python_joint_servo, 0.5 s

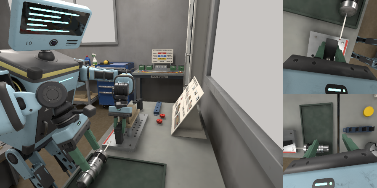R joints 120 71 -89 121 -98 79 40, 479 -329 191, 38 6 -92, 18 -98 1, 78. L joints 104 22 -89 101 -93 70 -11, 451 -23 87, 0 -34 -94, -100 1 -1, 30. Torso joints 451. Base. Camera 714 -667 508, -21 93 -32, 98 21 -2
right.servo_j([2.097, 1.245, -1.558, 2.116, -1.706, 1.381, 0.704])
right.gripper.move(0.078)
left.servo_j([1.823, 0.376, -1.552, 1.770, -1.621, 1.223, -0.198])
left.gripper.move(0.030)
torso.move(0.451)
base.move(0.000, 0.000, 0.000)

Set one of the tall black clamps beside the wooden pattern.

right.servo_j([2.097, 1.243, -1.558, 2.114, -1.706, 1.381, 0.704])
left.servo_j([1.811, 0.375, -1.557, 1.762, -1.631, 1.215, -0.204])
left.gripper.move(0.000)
